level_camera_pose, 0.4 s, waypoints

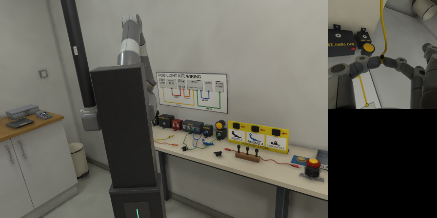R -184 516 1691, -20 75 63, -89 -41 21, 4, tips 0 -16 158, 30 95 177, 0 12 161, -30 95 176. Base. Camera 733, -3 31 95, 99 10 0
R454629673480575563411459521004t500500500i500500500m500500500r500500500 B500500500

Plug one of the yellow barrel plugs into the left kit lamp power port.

R454652684503574567422459548000t500516488i500499500m500475484
